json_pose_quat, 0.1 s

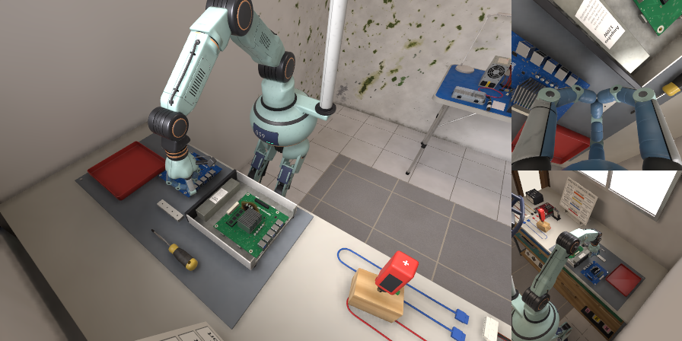R 554 67 81, 2 0 -100, 98 17 2, 3, tips 0 -10 132, 9 5 132, -8 5 132. Base. Camera 823 570 703, -54 -44 -72, -61 79 -3
{"arm": {"position": [0.554, 0.067, 0.081], "rotation": [0.007, 0.643, 0.766, 0.007], "gripper": 0.003, "thumb": [0.000, -0.010, 0.132], "index": [0.009, 0.005, 0.132], "middle": [-0.008, 0.005, 0.132]}, "base": [0.000, 0.000, 0.000]}

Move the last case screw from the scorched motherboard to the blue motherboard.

{"arm": {"position": [0.550, 0.029, 0.067], "rotation": [0.001, 0.643, 0.766, 0.003], "gripper": 0.000, "thumb": [0.000, -0.007, 0.131], "index": [0.006, 0.003, 0.130], "middle": [-0.006, 0.003, 0.129]}}
